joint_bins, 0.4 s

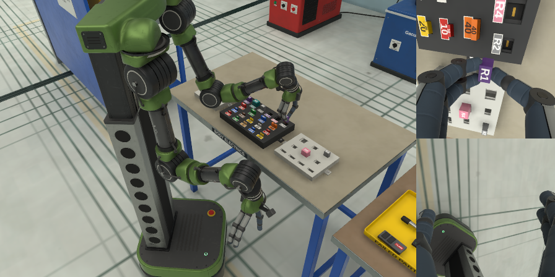R joints 31 -2 122 14 -110 98, 379 -446 77, -14 -44 -89, -57 -70 43, 126, tips 0 -75 146, 12 74 147, -12 74 147. L joints -12 14 108 -25 -102 -133, 534 148 104, -12 -12 -99, 71 68 -16, 8, tips 0 13 143, 12 -12 146, -12 -13 146. Torso joints 685. Base. Camera 394 -1098 1080, -13 74 -66, 99 11 -7

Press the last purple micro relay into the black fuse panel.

128 128 128 128 128 128 255 128 128 128 128 128 128 128 128 128 162 102 157 141 137 100 0 128 128 128 128 128 128 128 128 128 128 128 128 128
